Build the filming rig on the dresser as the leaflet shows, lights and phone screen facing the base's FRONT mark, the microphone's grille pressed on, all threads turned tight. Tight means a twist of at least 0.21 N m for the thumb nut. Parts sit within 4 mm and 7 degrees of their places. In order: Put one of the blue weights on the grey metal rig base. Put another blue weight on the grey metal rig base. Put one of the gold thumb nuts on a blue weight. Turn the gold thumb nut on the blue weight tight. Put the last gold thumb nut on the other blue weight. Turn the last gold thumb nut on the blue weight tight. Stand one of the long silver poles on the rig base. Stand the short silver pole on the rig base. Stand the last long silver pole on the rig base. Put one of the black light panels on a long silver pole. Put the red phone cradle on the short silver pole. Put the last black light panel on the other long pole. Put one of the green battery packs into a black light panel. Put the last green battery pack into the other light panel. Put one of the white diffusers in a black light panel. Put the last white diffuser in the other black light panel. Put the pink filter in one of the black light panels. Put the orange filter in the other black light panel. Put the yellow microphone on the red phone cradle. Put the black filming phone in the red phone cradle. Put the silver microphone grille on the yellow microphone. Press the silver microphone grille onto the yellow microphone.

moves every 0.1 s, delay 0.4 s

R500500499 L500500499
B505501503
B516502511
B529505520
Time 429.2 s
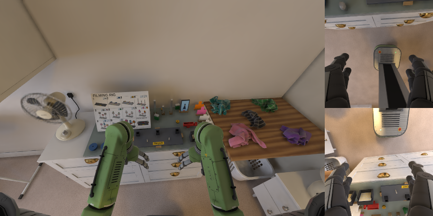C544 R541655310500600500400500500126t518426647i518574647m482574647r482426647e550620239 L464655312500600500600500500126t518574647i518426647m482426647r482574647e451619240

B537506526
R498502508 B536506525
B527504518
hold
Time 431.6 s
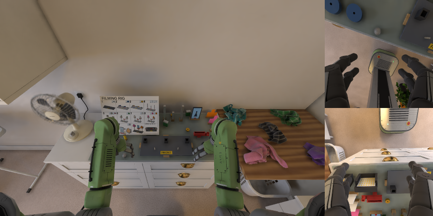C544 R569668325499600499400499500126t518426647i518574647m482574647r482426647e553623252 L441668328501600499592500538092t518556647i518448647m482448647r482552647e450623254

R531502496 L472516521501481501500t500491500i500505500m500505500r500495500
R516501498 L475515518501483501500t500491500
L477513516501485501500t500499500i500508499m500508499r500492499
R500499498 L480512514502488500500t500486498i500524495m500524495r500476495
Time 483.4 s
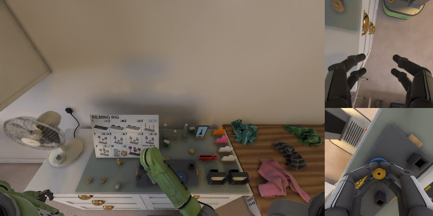C544 R489695309500600501460499592001t519492646i518508646m482509646r482493646e540647253 L364682271501600500516500401059t518538646i518463647m482463647r482537647e434640248

R501499499i500502500
R501499499500487501500
R501499499500465501500i500499500
R501500499500450500500
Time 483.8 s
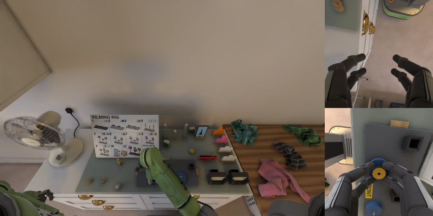C544 R489695309501600500488500599019t519482647i518518647m482517647r482483646e540647253 L364682271501600500516500401059t518538646i518463647m482463647r482537647e434640248

R501500499500445500500
R501499499500444500500
R501499499500444500500
R501499499500444500500
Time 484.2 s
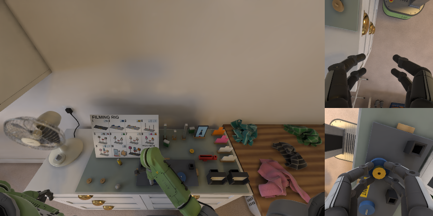C544 R489695309500600500455500589021t519482647i518519647m482518647r482482646e540647253 L364682271501600500516500401059t518538646i518463647m482463647r482537647e434640248

R501500500500444500500
R501500499500445500500
R501499499501445500500
R501499499501444500500
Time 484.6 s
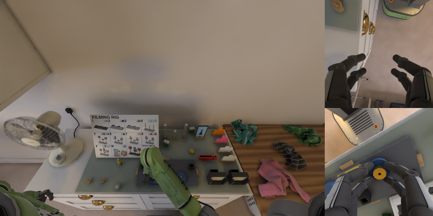C544 R489695309500600500403500525020t519482647i518518647m482518647r482482646e540645253 L364682271501600500516500401059t518538646i518463647m482463647r482537647e434640248

R501500499500445500500e500492499 Le500501500
R500499499500445500500
R501499499500444500500
R501500499500444500500
